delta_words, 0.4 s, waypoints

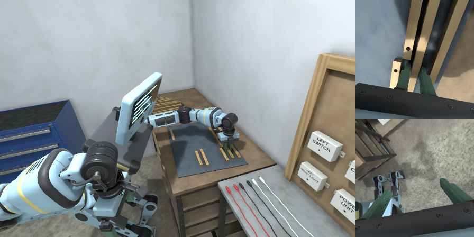R -192 475 296, 0 100 0, -8 0 -100, 110. L 244 741 860, 0 100 0, 98 0 17, 21. Base. Camera 759, -4 50 87, 100 8 0

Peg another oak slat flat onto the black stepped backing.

R right 0 L right 0 close 20 B500500500
